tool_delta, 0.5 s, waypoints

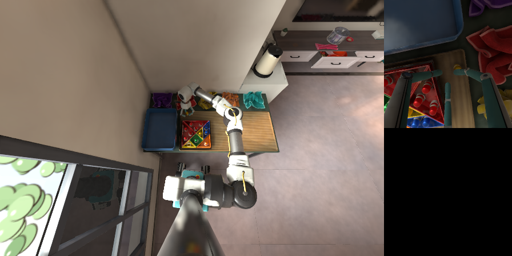R -50 1028 529, 0 100 -1, 66 1 75, 34, tips 0 -23 199, 20 11 200, -20 11 200. Base. Camera 1830, 0 93 36, 100 0 0

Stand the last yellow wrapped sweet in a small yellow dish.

R518525513499501500501t500500500i500500500m500500500 B500500500
